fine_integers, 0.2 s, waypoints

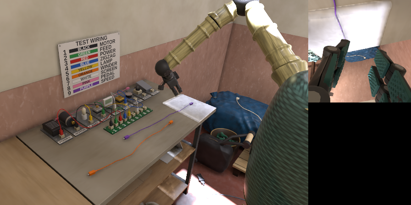R 669 -465 148, -11 -66 -74, 79 -51 34, 44. Base. Camera 239 750 773, 36 -79 -50, -89 -46 7
66944,-46497,14836,22446,10641,-5389,4356,0,0,0

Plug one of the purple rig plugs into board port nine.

64598,-50433,13785,21343,11642,-7072,4670,-21,1,1
